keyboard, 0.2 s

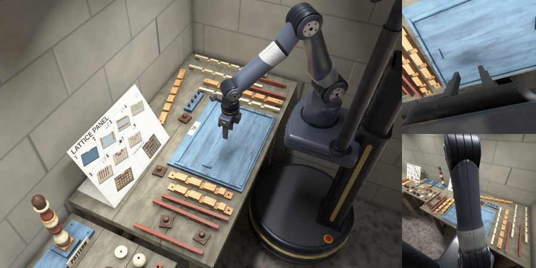R 105 1072 1005, 0 100 1, 43 -1 90, 45. Base. Camera 1227, 0 73 68, 100 1 0

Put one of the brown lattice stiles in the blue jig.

> a29 f19 s46 e1
